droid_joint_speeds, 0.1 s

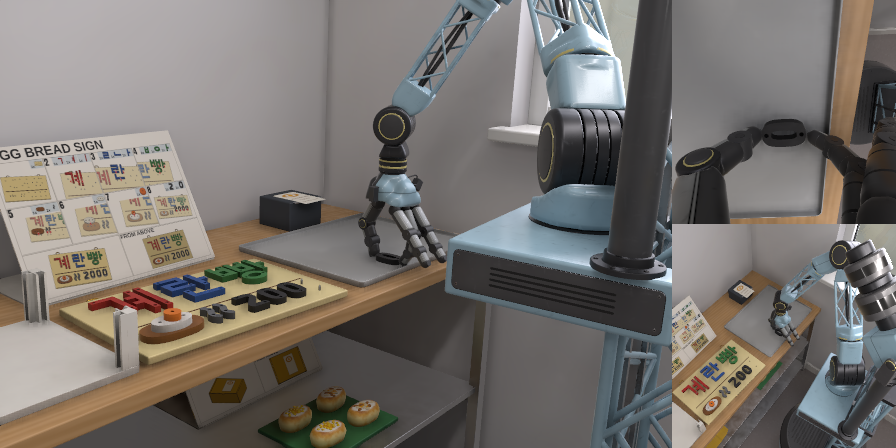R joints 57 40 40 126 -51 32 -148, 526 -210 27, 0 0 -100, -98 18 0, 62, tips 0 -43 176, 30 121 160, 0 42 178, -30 124 157. Torso joints 531. Camera -266 1140 490, 55 -80 -25, -82 -58 3

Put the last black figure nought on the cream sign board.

[0.00, 0.00, 0.00, 0.00, 0.00, 0.00, 0.00, 0.72, 0.000, 0.000, 0.000, 0.000, 0.000, 0.000, 0.000, -0.017, 0.002, 0.000, 0.000, 0.000, 0.000]
